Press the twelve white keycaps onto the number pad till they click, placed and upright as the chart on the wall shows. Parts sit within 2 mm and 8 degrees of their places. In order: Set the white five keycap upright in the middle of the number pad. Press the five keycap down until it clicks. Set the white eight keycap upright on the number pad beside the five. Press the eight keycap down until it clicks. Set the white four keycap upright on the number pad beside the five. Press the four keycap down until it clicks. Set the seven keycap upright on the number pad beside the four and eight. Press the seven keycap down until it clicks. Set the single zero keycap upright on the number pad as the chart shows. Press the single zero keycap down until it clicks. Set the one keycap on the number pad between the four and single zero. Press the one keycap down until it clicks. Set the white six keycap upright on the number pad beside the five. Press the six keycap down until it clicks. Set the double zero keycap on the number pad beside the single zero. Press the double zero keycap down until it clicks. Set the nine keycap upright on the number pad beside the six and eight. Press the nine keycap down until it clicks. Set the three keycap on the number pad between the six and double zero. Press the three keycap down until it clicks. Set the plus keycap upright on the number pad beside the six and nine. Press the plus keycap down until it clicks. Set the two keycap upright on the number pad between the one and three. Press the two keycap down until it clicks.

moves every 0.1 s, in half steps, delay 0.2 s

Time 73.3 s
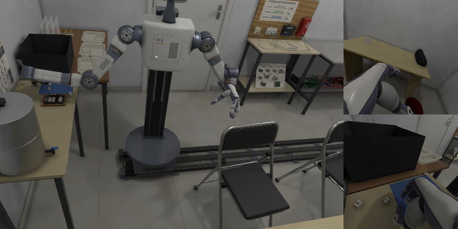C538 R313732583459587526552499585011t517529606i518565608m507543574r491540566l479539559e404699560 L584673489440556443435508576096t515512623i521394624m504394625r487393622l472396602e617702597

R481522511499510502500
R493512503
hold
hold
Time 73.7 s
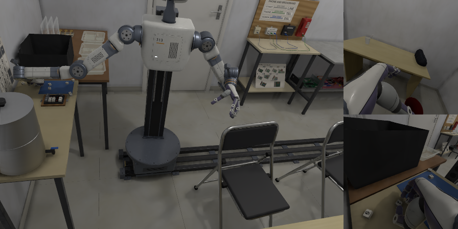C538 R306737588462587531563500578011t517529606i518565608m507543574r491540566l479539559e390686563 L584673489440556443435508575096t515512623i521394624m504394625r487393622l472396602e617702597

hold
R501510506494498506500
R502520511489498510500
R504522512492498509500
R501514506
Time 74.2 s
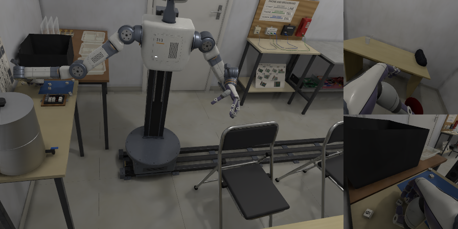C538 R306737588461587531563500578011t517529606i518565608m507543574r491540566l479539559e390687563 L585673489440556443435508575096t515512623i521394624m504394625r487393622l472396602e617702597

R500508500
hold
hold
hold
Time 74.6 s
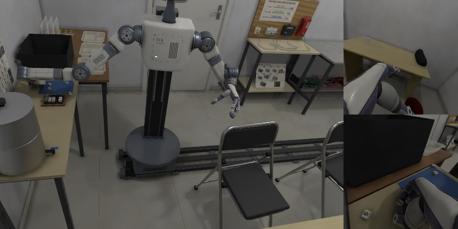C538 R306741590457586526562507578011t517529606i518565608m507543574r491540566l479539559e393690564 L585673489440556443435508575096t515512623i521394624m504394625r487393622l472396602e617702597

Rt500505500i500495500
hold
Ri501495500
Ri501495500
Rt500497499i500499499
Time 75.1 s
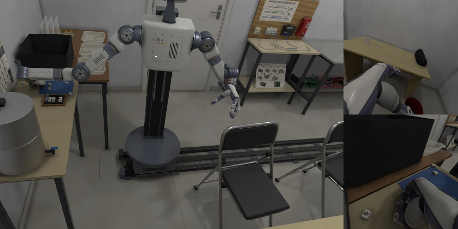C538 R306741590457586526562507578005t517533606i518561608m507543574r491540566l479539559e393690564 L585673489440556443435508575096t515512623i521394624m504394625r487393622l472396602e617702597

Rt500500499i500497498m500500499r500501499
Rt501503498i501496497m500500497r500500497l500500497
Rt501506498i501494497l501500497
Rm500500497r500500497
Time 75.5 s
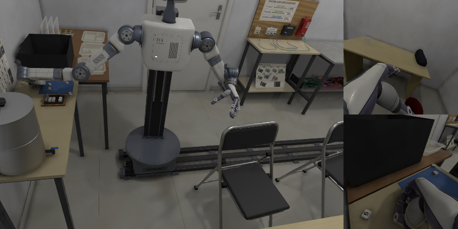C538 R306741590457586526562507578005t517532606i518559607m507543574r491540566l479539559e393690564 L585673489440556443435508575096t515512623i521394624m504394625r487393622l472396602e617702597

Ri501493497m500500497r500500497l501501498
Rt500506497m500500497l500500498
Rm500500497r499500497l500500498
Rm500500497r499500497l500500498
